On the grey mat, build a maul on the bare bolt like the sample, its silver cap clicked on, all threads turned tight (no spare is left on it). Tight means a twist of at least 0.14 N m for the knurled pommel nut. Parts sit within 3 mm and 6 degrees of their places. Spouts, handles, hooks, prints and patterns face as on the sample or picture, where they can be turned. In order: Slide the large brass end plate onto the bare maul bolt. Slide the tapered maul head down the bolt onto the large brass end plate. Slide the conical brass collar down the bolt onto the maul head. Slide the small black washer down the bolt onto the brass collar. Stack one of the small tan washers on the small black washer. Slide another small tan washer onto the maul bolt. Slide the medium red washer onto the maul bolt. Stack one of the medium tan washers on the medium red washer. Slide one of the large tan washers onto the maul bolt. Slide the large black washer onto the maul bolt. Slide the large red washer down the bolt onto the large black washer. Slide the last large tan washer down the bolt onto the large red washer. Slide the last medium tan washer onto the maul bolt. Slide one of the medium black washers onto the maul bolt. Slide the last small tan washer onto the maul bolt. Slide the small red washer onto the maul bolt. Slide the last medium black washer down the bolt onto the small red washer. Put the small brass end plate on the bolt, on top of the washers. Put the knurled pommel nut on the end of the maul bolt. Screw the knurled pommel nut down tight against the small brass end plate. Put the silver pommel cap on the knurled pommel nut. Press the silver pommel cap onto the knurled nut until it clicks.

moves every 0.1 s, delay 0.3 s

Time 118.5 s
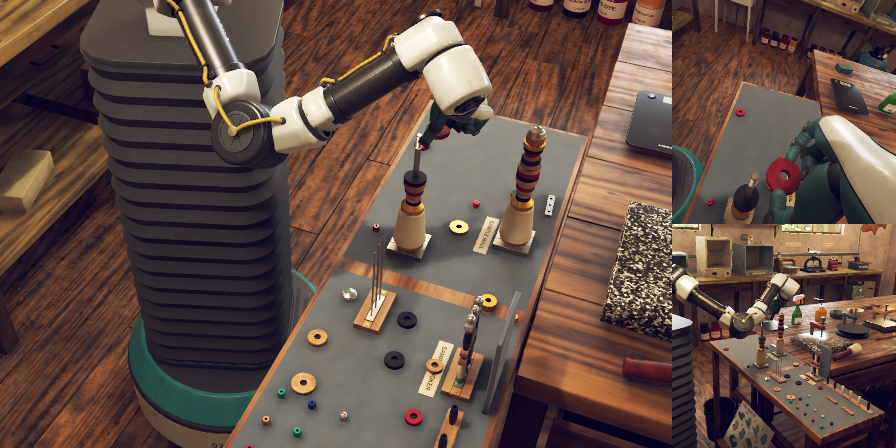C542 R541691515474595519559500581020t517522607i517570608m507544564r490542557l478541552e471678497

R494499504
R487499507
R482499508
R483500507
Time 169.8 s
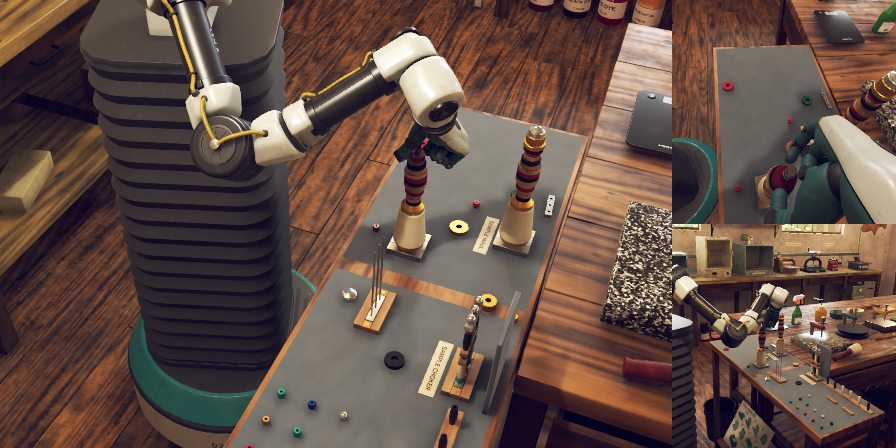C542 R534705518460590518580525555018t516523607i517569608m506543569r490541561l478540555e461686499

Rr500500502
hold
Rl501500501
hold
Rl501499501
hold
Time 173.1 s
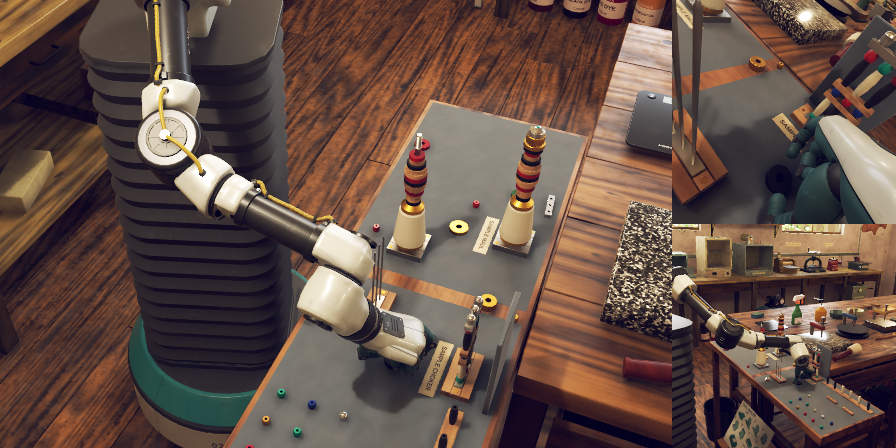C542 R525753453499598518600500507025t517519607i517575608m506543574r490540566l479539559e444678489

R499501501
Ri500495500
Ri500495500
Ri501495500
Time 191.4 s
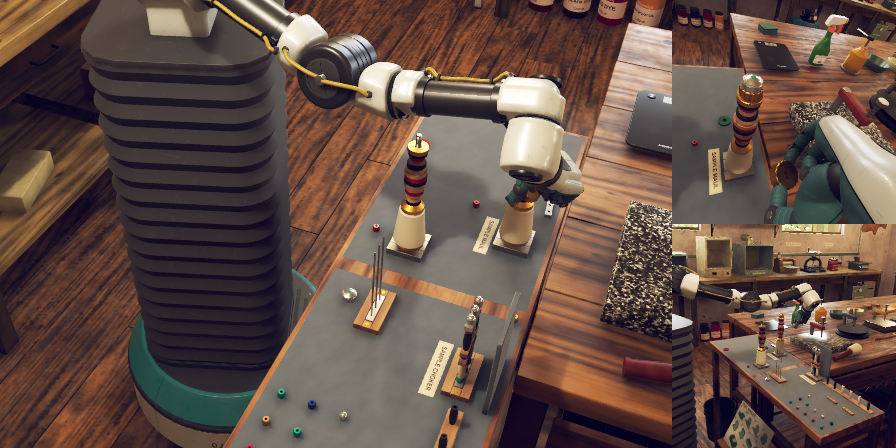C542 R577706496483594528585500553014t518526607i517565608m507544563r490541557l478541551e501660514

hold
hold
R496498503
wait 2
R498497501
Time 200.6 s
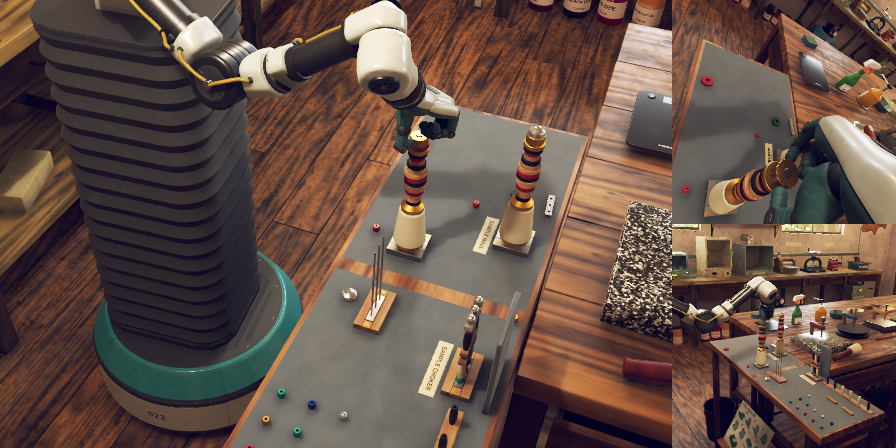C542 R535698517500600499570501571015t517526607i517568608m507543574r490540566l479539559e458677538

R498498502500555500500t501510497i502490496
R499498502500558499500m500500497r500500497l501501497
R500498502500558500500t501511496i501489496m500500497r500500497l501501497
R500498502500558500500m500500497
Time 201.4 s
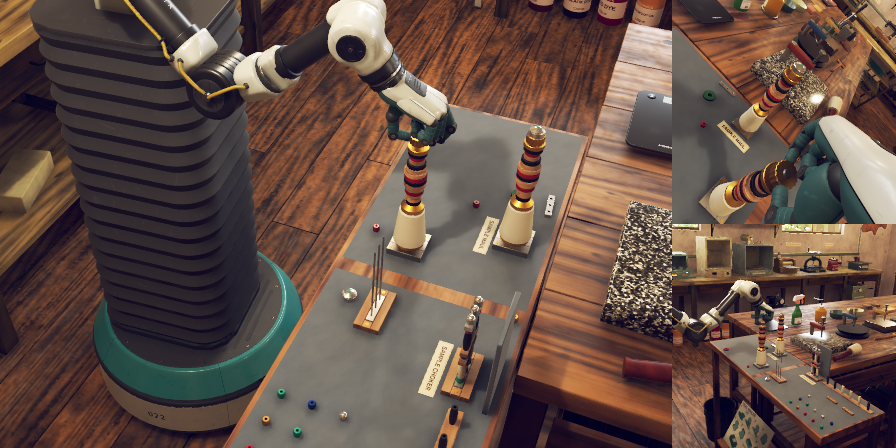C542 R534698517500600501597500476013t517527606i517566608m507544569r491540561l479540555e453693553

R500499502500559501500t501507497
R500499503500559501500t500503499i500496499m500500501r500501500
R500499502500557501500t500499500i499500500m500500502r501499501l500500501
R499499502499526501500t499497500i499503500
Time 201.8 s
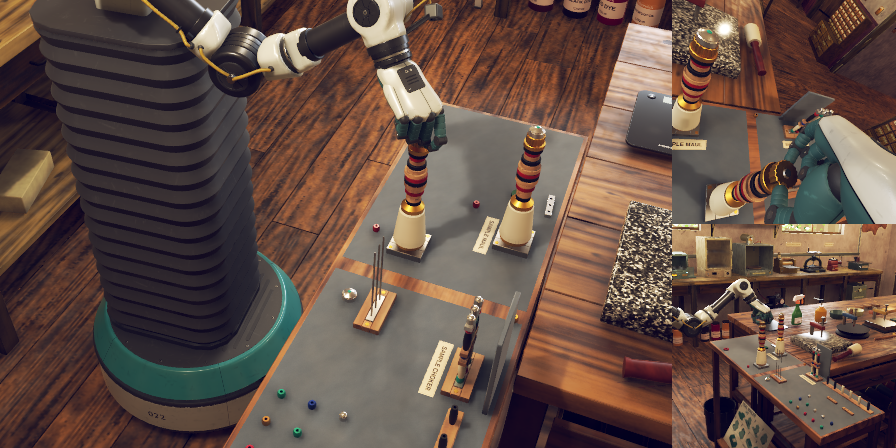C542 R534698517501600500549500413013t517527607i518566608m507544565r490540558l479540553e460690568

R499498501499482501500t499495501i499505500
R498499501500452501500
R497497501500442500500t500498500i500503500m500500502r499500502l500500502
R498497501500441500500m500500505l500499504
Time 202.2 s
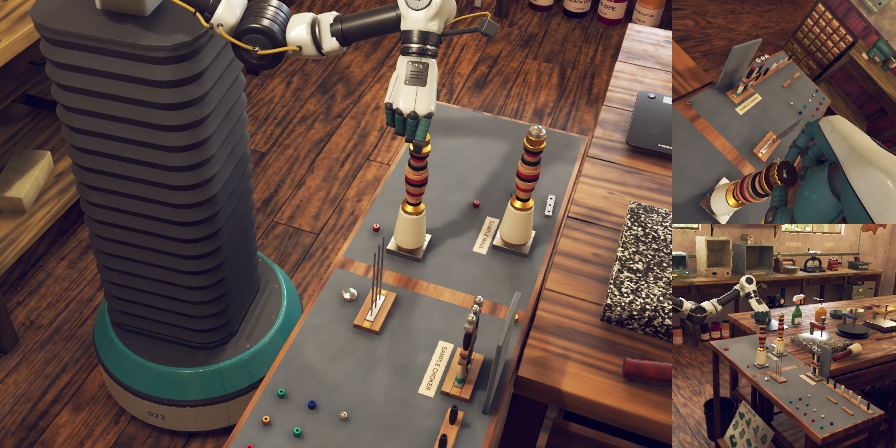C542 R534698517501600500484500401015t517525607i517567608m507544566r491540559l479540553e469679570

R500498501499442500500m500500506r499501504
R501498501499441500500r500501504l500499504
R501499501500441500500m500500503l500500502
R500498501501441500500r500500502l501500502
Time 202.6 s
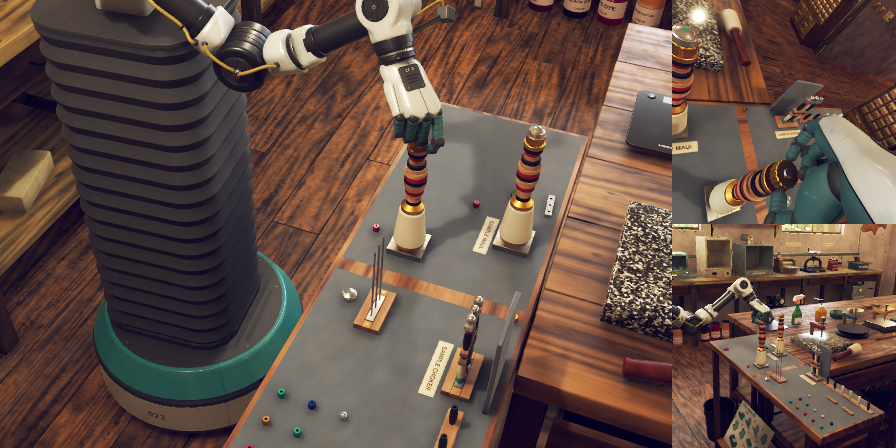C542 R534698517500600501554501416021t516522607i517571608m507543569r490540560l479540555e459690568

R500498501501442500500r500500502
R500497501501441500500
R500497502501442500500t500503500i500497500
R499497502501445500500t501505500i501495500
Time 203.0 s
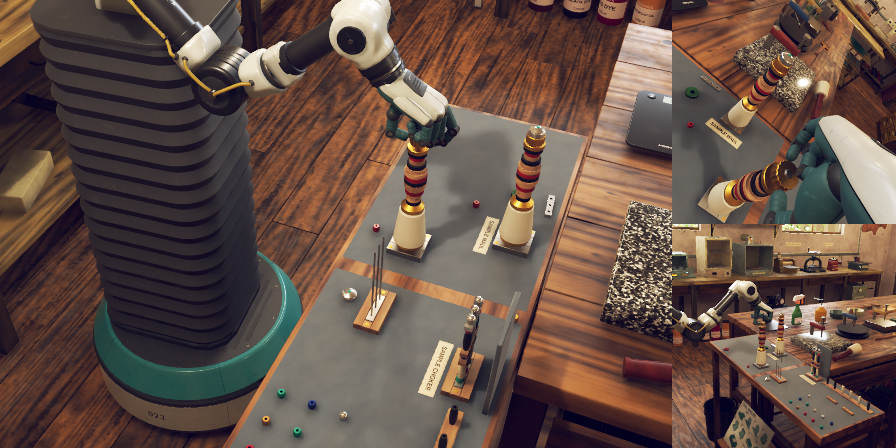C542 R534698517499600499596500472021t516522607i517572608m507543573r490540564l478539558e453692553

R499498502501449500500i501495500
R499497501501458500500i500496500
R499497502501475499500t500500499i500499499
Rt499502498i500495498m500500499r500500499l500500499
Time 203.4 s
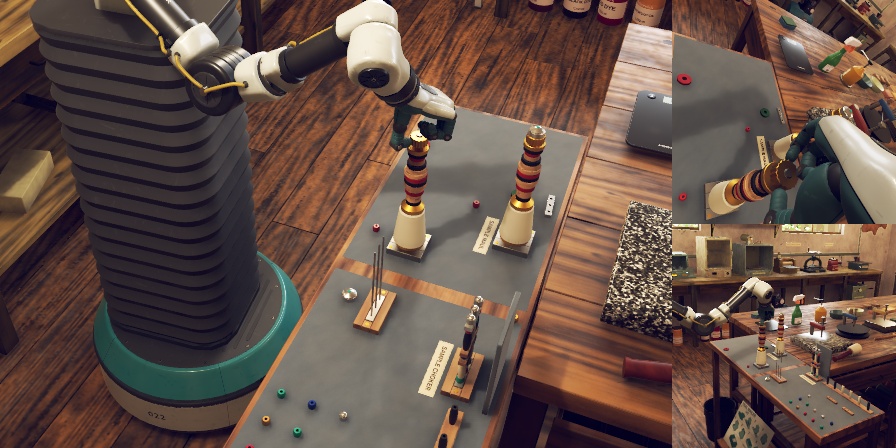C542 R535698517500600499581501558017t517524607i517569608m507543574r490540566l479539559e456681539

Rt500506497i502492496m500500497r500500497l500500498
Rt500509496i502490495l501500497
Rm500500497r500500497
Rt501511496i502489495m500500497r500500497l501500497
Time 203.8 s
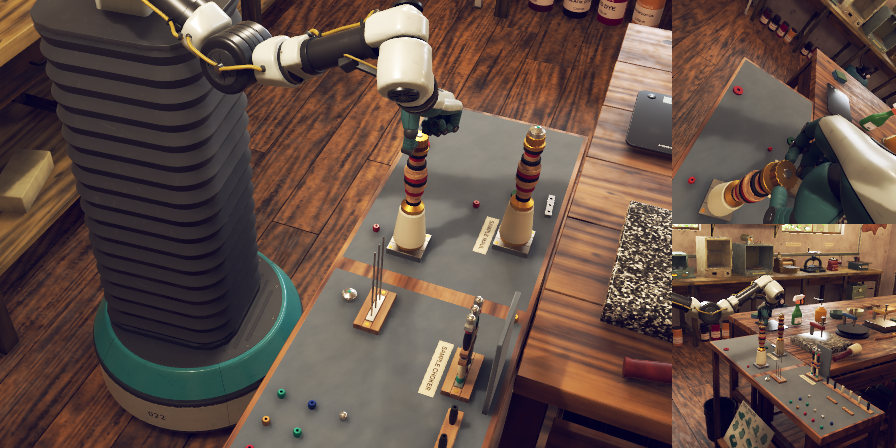C542 R535698518501600500552499585015t517525606i517567608m507543574r490540565l479539559e462670537

R499498501499513501500m500500497
R499498501499531501500m500500497r500500497l500500498
R498498501500544500500t501510496m500500497r500500497l500500498
R498498501500552499500
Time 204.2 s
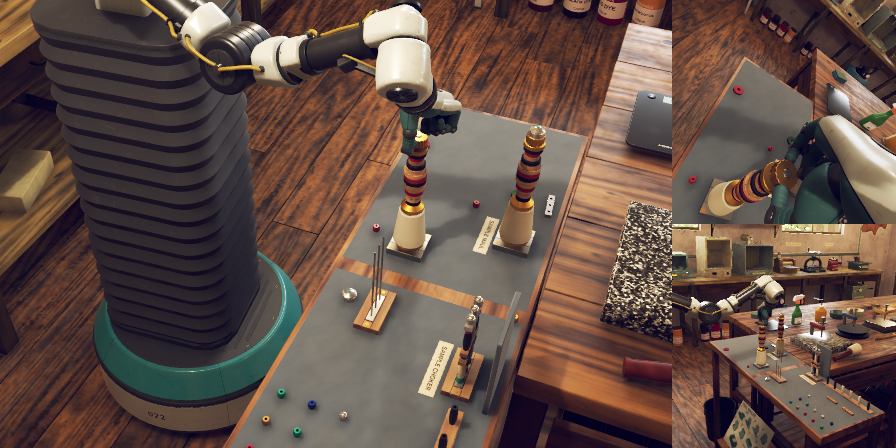C542 R535698517501600500553499585013t517526606i518566607m507544570r490540562l480539556e461670537

R499499502500556499500t501509496i501490496m500500497r499501498l500501498
R499499502500558500500
R499498503500559500500t501508497m500501498
R499498502500559500500t501507497r500501499l500501499
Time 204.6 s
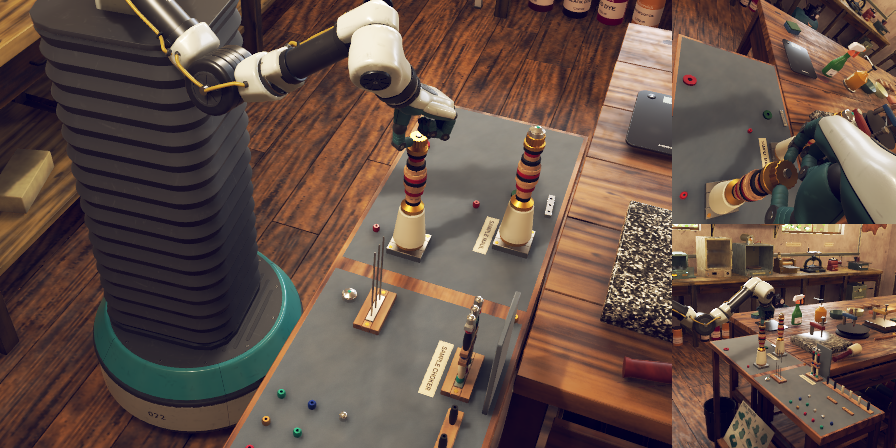C542 R534698517500600500589500545013t517527607i518566608m507544566r491540558l479539553e453684540

R499499502500559500500i501491497m500501499
R499499502499559500500r500501499l500501499
R499499502499558501500t501506497i501492497r500501499l500501499
R500499503499558501500
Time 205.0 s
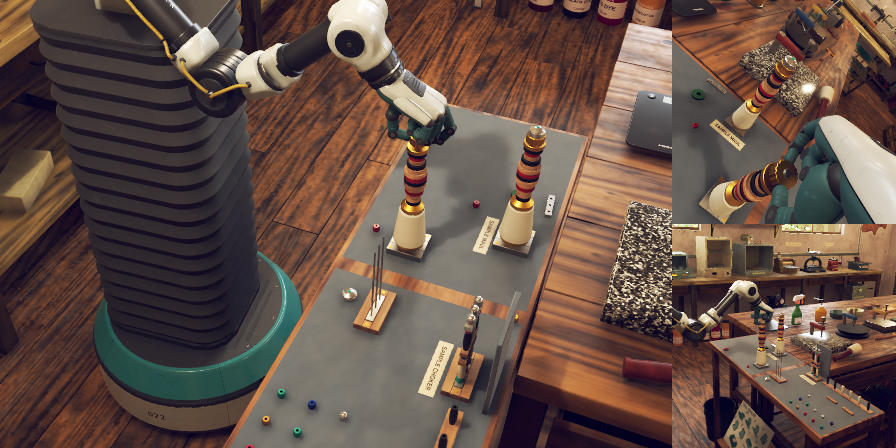C542 R534698517500600501594500466013t517527607i518566608m507544564r490541557l479540552e453693556

R500499502500559501500t501504498i501495498
R500499503500559501500t500501500i500499500
R500498502499545501500t500498500i500501500r500499501l500499501
R500498502499504501500t499496500i499503500
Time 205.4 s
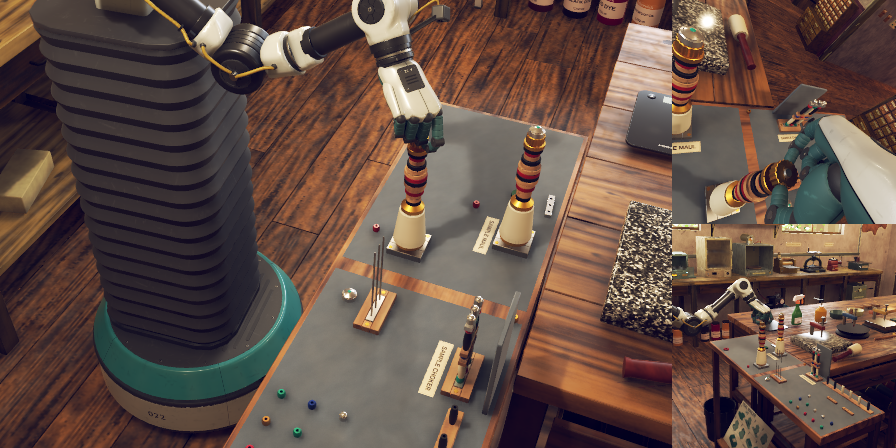C542 R534698517501600500540500408014t517527607i518566608m507545563r490542556l478542551e461689569

R499498501500465500500t499495500i499504500
R497499501500445500500
R498497501500442500500t500499500i500503500m500499504r500499502l501500502
R499498501500442500500m500500506r500499504
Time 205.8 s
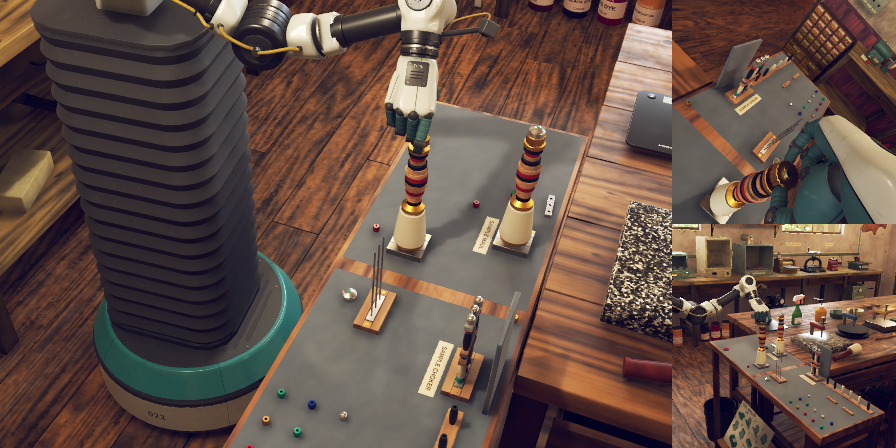C542 R535698518500600500488500401016t517525607i517568608m507545563r490541557l478541551e468680570

R501498500499442500500i500501499m500500506l501499505
R501499501499442500500m500500506r500500506
R501498501500442500500m500499505l500500503
R499498501501441500500l500500502
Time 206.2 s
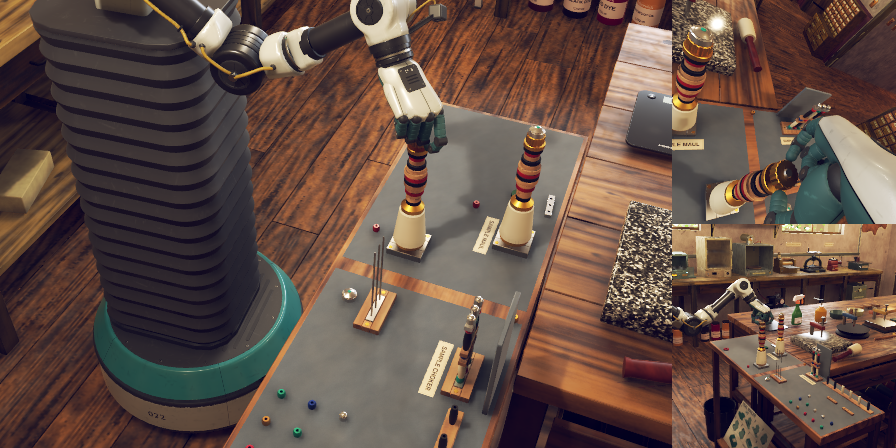C542 R534698517500600501562500422021t516522607i517572608m507544566r490540559l478541553e458691567

R499497501501441500500m499500502r500500502l500500502
R499498502501441500500
R500498502501442500500t501505500i501495500m500500501l500499502
R500497502501446500500
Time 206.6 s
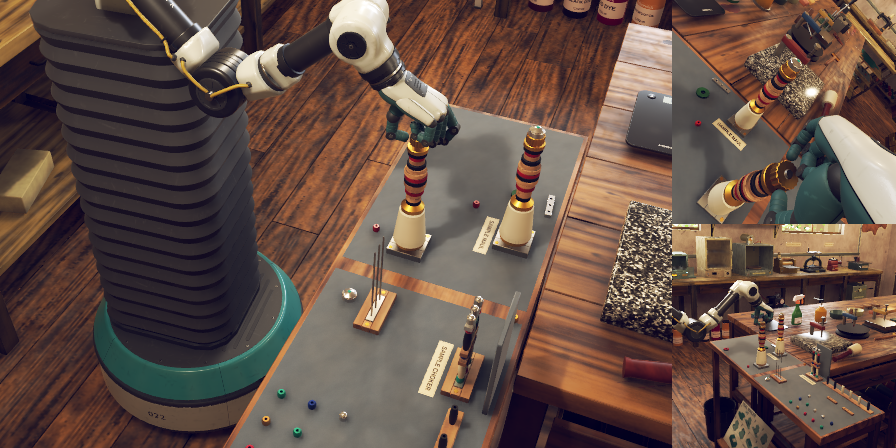C542 R534698517500600499600500491021t516522607i517572607m507543573r490540564l479540557e452692550

R500497502501451500500
R499497502501479500500i500497500
R499498502500515500500t499499499i500498499l501500499
R497499501500540500500t500504497i501494497m500500497r500501498l501501498
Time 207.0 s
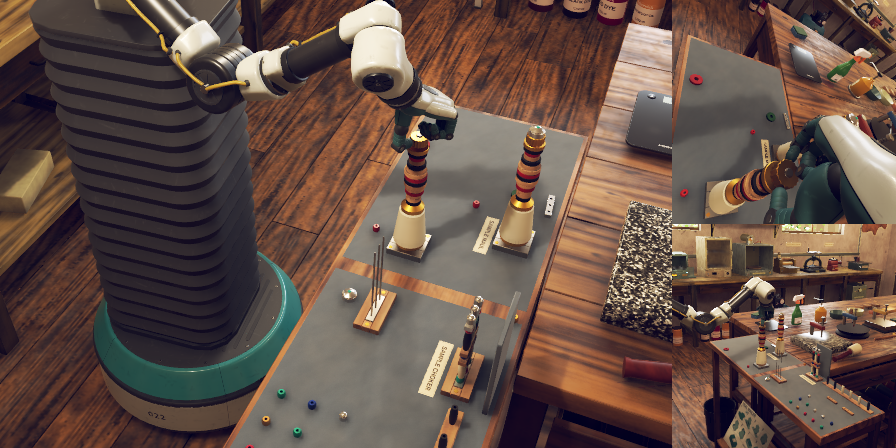C542 R535698517500600499576501565016t517525607i517568607m506544574r490540566l478539560e457679539

R497498501500551499500t501509496i502491496r500500497l501500497
R498498501500557499500m500500497l501500497
R499498502500559500500t501510497i501489496m500500497r500500497l500500497
R500498502500559500500t501510497i501489496m500500497r500500497
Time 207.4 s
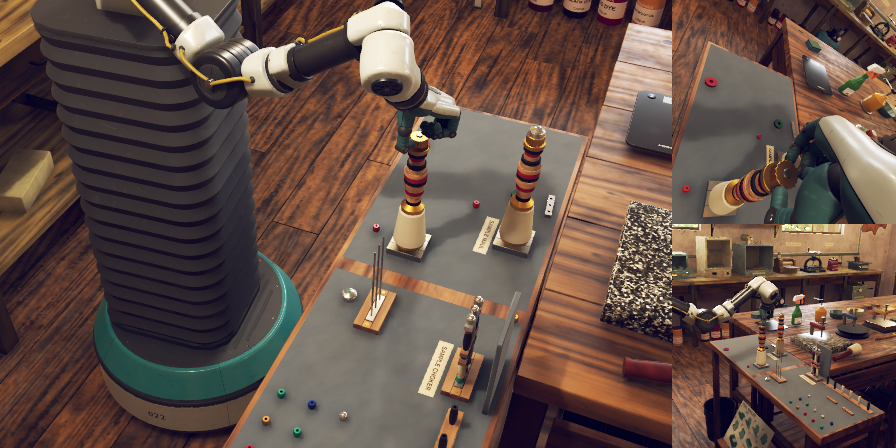C542 R535698517499600500579501562014t517526606i518566607m506543574r490540565l479539559e456680539

R500498502500558500500m500500497l500500498
R499498502499558500500m500500497r500500497l500501498
R499499502499558501500m500500497l500501498
R499499502499559501500t501509497i502490496m500500497r499501497l500501498
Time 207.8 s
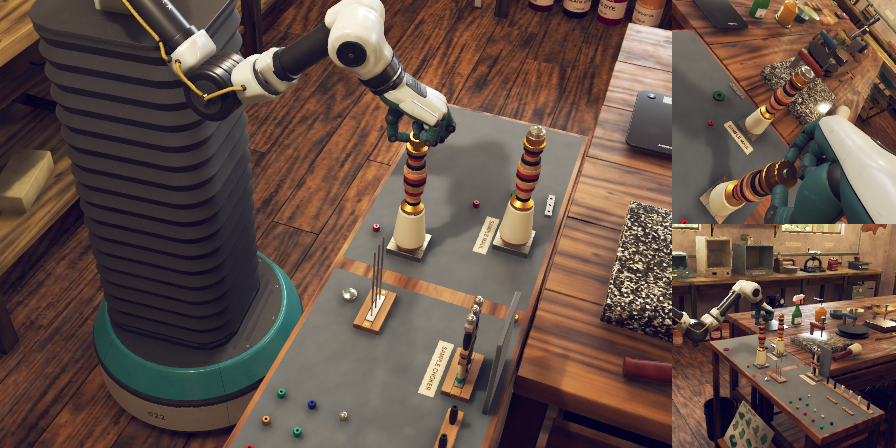C542 R534698517500600501599500486013t517527606i517566608m506544569r491540561l479539555e452692551

R500499503500559501500t501508497i502491496m500500497l500501498
R500499503500558501500t500505498i501494497m500500499r500500499
R500499502500559501500t500501499i500498499m500500501r501500501l500500501
R499498502499545501500t500498500i500502500m500500502
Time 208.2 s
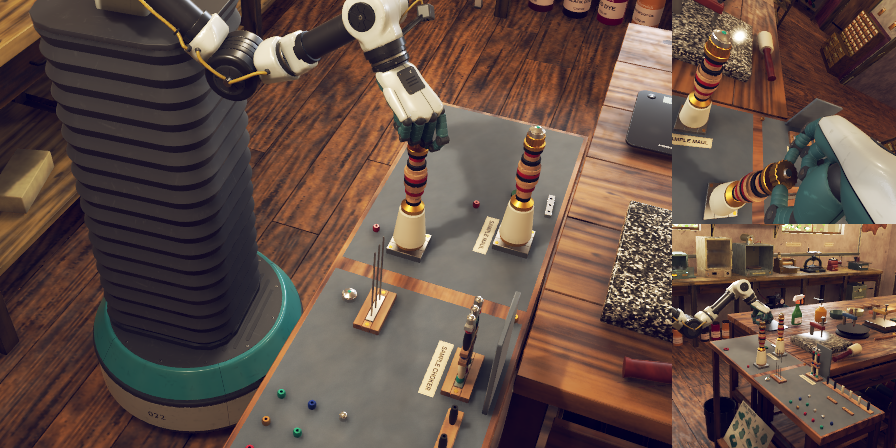C542 R534698517501600501557500418013t517527606i517566608m506544566r490540558l479540553e459691567

R500498502499504501500t500496501i500504500r500500501
R499498501500465501500t499495501i499504500
R498498501500446500500t499497500i499503500m500500501r500499501
R498497501500441500500t500499499m500500504r500499504l501499502
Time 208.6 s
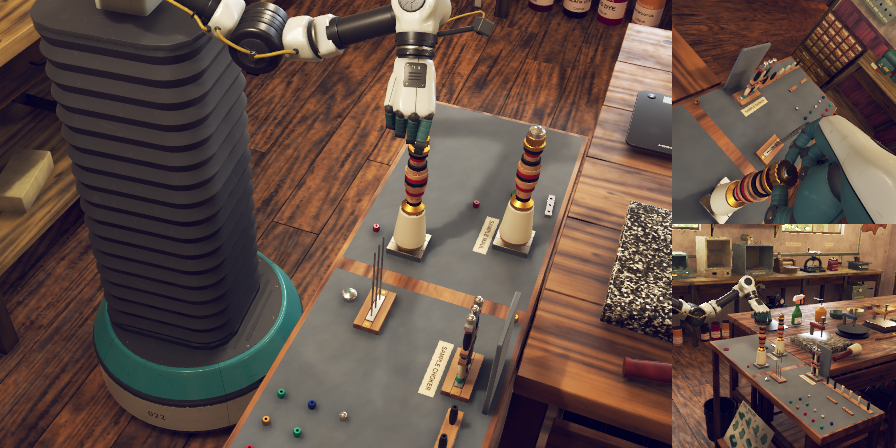C542 R534698517501600500485500401014t517526606i517567608m506544565r491541558l478541553e468680570

R499498501499441500500i500501500m500500506l501498503
R500498500499442500500m500500506
R501499501500442500500r499500502l500499503
R501498501500442500500m500500502r499500502
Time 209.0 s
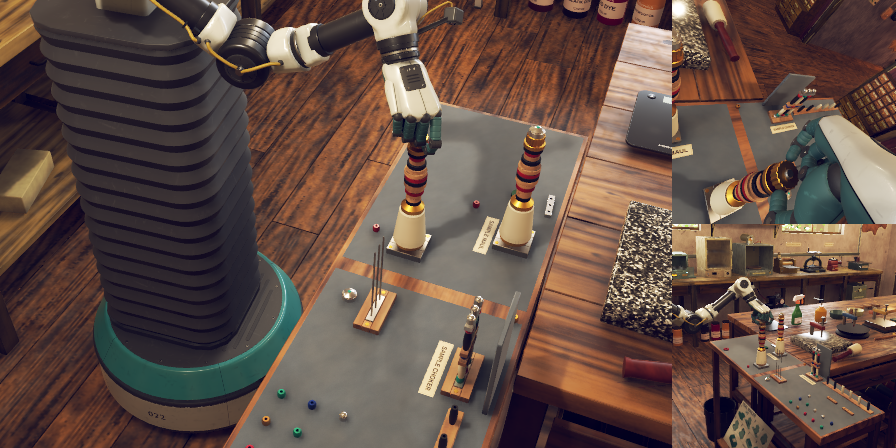C542 R534698517500600501545501411020t516522607i517571608m506544567r491540560l479540554e461690569

R500498501500441500500
R499497502501441500500m500500501r500500502l500500502
R499498502501442500500
R500498501501443500500t500505500i500495500r500501502
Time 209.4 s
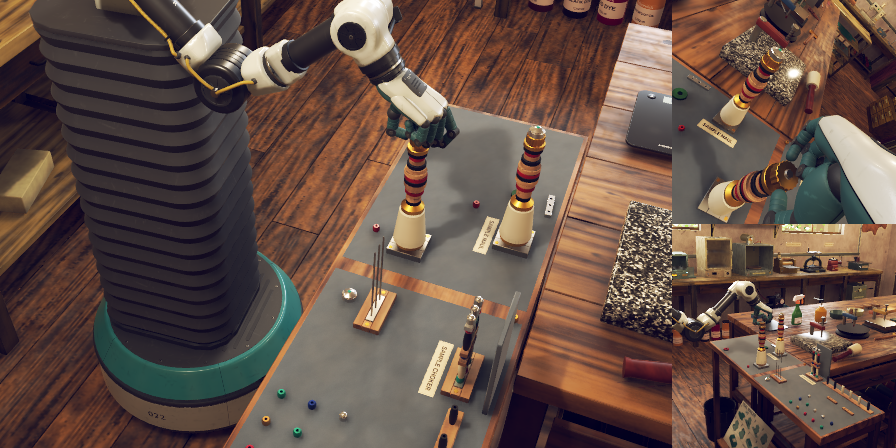C542 R534698517500600499592500462020t517522606i517571608m506543573r490539563l479539557e453693555

R500498501501447500500r500501501
R500497502501451500500i500495500
R499497502501466500500i500499500
R498497503501484500500t500500499i501497498r500500499l500501500
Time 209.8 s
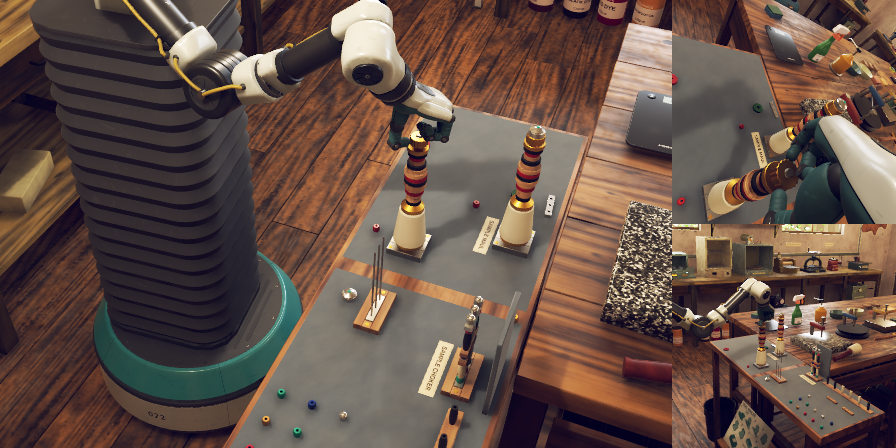C542 R535698517500600499587501550019t517523606i517571608m506543574r490540566l479538559e454683540

R497498502500496500500t500504498i501493497m500500497r500500497l501501498
R498498501t501509496i502489495
Ri502491496m500500497r500500497l501500497
Rt501511496i502489496m500500497r500500497
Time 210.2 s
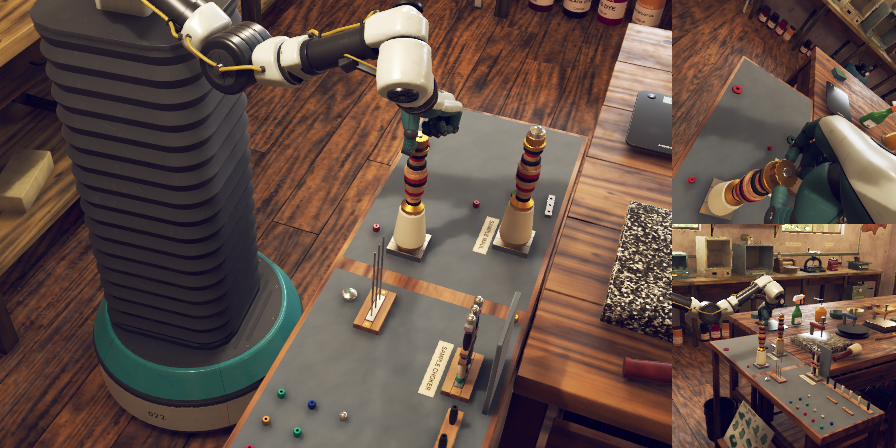C542 R535698517500600500554500584014t517526607i517568608m506543574r490540566l479539559e462670538

Rm500500497r500500497l500500498
R499498502500506500500m500500497r500500497l500500498
R499498501500522500500m500500497r500500497l500500498
R498498501500537500500t501509496i502490496m500500497l500501498
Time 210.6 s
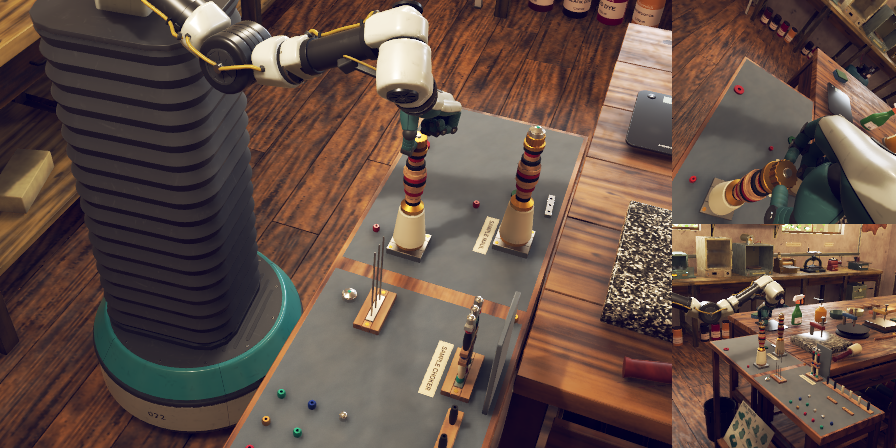C542 R535698517500600500553500585013t517526606i518566607m506543570r490540562l479539556e462670538

R498499501499548500500t501508496i501491496m500500497r500501497l500501498
R498499502500555500500t501507497i501492497m500500497l500501498
R499499502500558500500m500501498l500501498
R499499502500559500500m500501498r500501499
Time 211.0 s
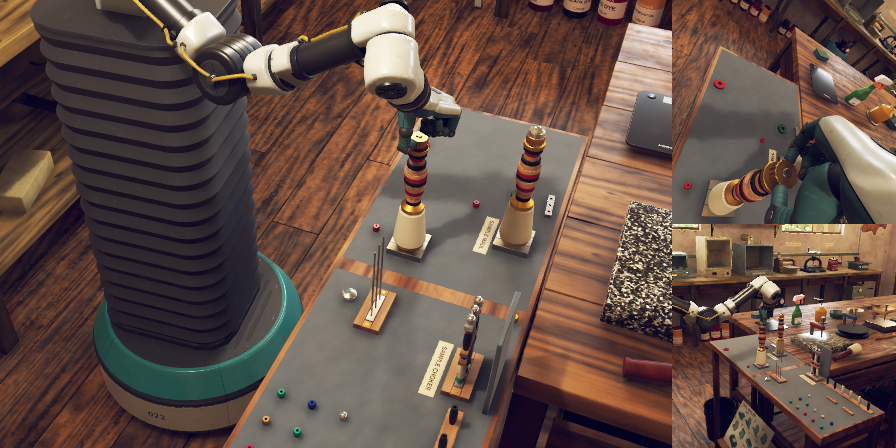C542 R535698517500600500573500568013t517527607i518566608m507544566r490540559l479540554e457678538

R499499502500559500500t500506497m500501499l500501499
R499499502500558500500i501493497r499502499
R499499502499558500500
R499499503499558501500
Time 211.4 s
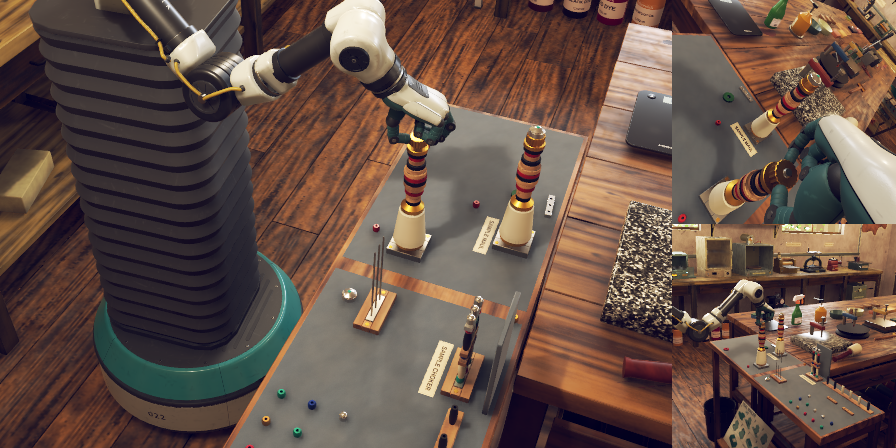C542 R534698517500600500600500496013t517527607i518566608m507544563r490541557l478541551e452691549

R500499503500559501500
R500498502500559501500t501505498i501493498
R500498502500558501500t500502499i500497499
R500498503500557501500t500499500i500501500
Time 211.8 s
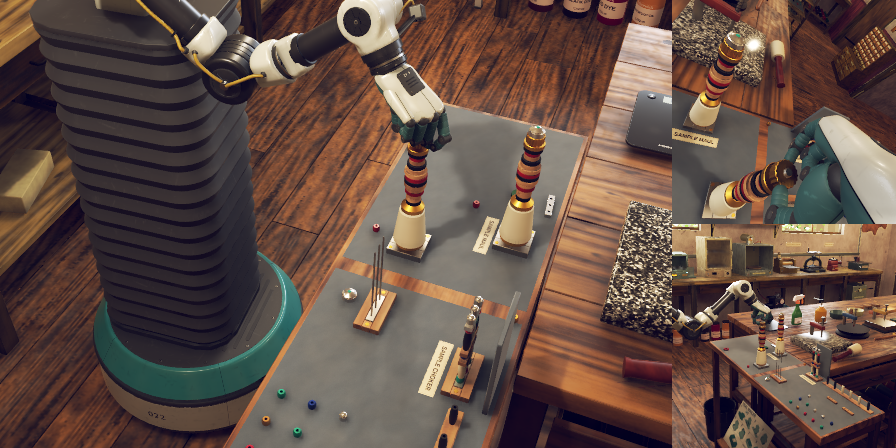C542 R534698517501600501566500424014t517527607i518566608m507545563r490543556l478542551e457692566

R500498502499526501500t500497500i500503500
R499498501499483501500t500495500i500504500
R498499501500452501500
R497498501500442500500i500503500m500499503r500499502l500499501
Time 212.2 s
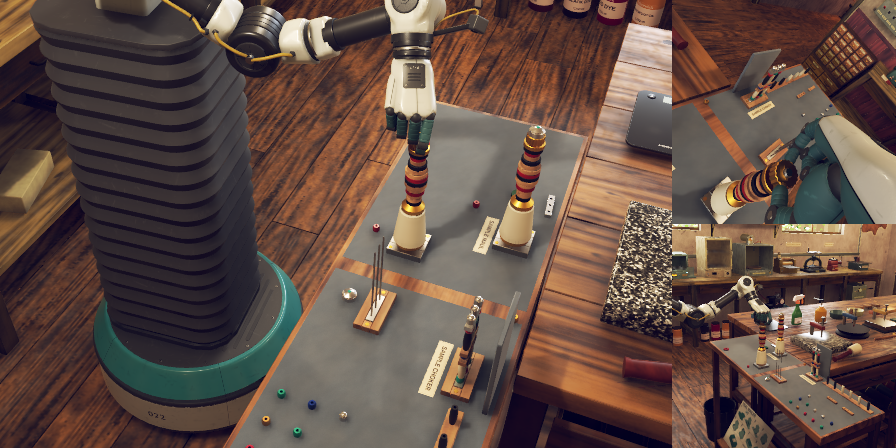C542 R534698518501600501490501400014t517527607i517567608m507545563r490543556l478542551e468681570

R498498501500441500500m500499506r501497503l500500503
R500498500499442500500r500498506l500499504
R501498501499441500500t500501500m500500506r500499504l501497504
R501498501500441500500i499500500m500500506r500500503l501498505
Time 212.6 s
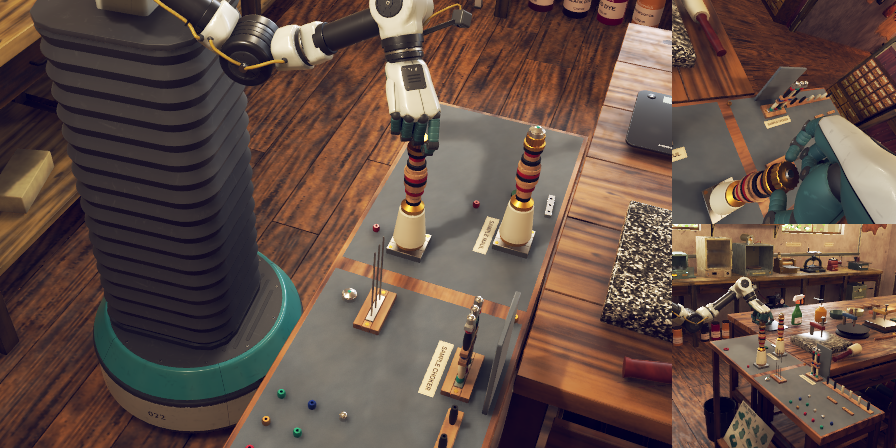C542 R534698517500600501535501406021t517522607i517571608m507545563r490542556l478542551e462688570

R500498501501441500500r500500502
R500498501501441500500r500500502
R499498502501441500500r500500502l500500502
R499498502501441500500t500502500i500497500r500500503
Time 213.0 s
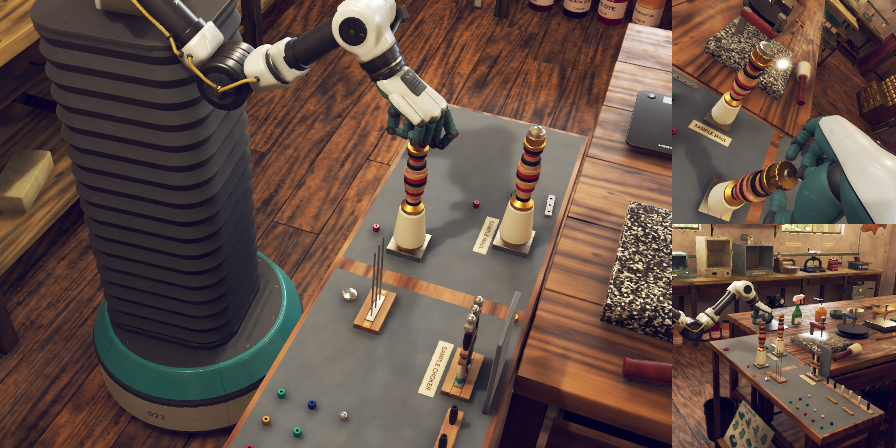C542 R534698517500600499588500452021t517522607i517572608m507544570r490540561l478539556e454693557

R500498502501444500500t500505500i501495500
R500497502501449500500i501495500
R499497502501463500500i500496500
R499497501501497500500t500498499i500499499
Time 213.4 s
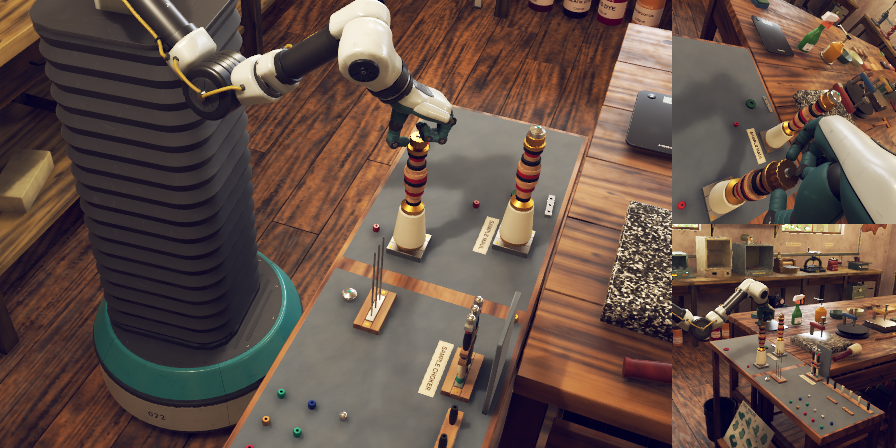C542 R534698517499600499591501542020t517523607i517571608m507544574r490540565l478539559e453685541

R498498501500529500500t500502498i501495497m500500499r500500499l501500499
R497498501499547500500t501507497i502491496m500500497r500500497l501500497
R497498501500554499500t501510497i502490496
R499498502500558499500m500500497r500500497l501500497
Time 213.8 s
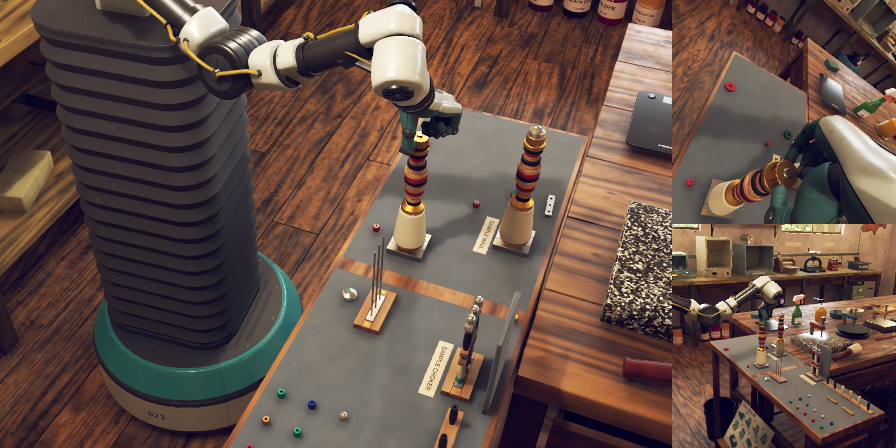C542 R535698517500600500560500580014t517526607i517567609m507544574r490540566l478539560e459674538

R500498502500559500500t501511497i502489496m500500497r500500497l501500497
R500498502500559500500t501511496m500500497
R499499502500559500500t501510496i501489495m500500497r500500497l500500498
R499499502499559501500t501509496i501490495m500500497r500501497l500500498
